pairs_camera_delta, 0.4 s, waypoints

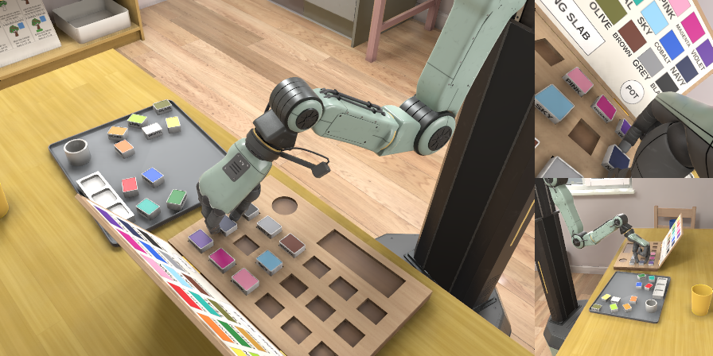R -78 79 936, -19 56 81, -75 45 -48, 13, tips 20 34 149, 21 78 150, 8 53 78, -14 51 69. Base. Camera 1607, 0 -73 -68

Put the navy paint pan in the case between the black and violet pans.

position x=+0 y=+1 z=+0 rotation rx=+0.0 ry=+0.2 rz=-0.2 grip=+1 thumb thumb_x=+0 thumb_y=-1 thumb_z=+0 index index_x=+0 index_y=+1 index_z=+0 middle middle_x=+0 middle_y=+0 middle_z=+0 ring ring_x=+0 ring_y=+0 ring_z=+0 | base forward=+0 left=+0 turn_left=+0.0
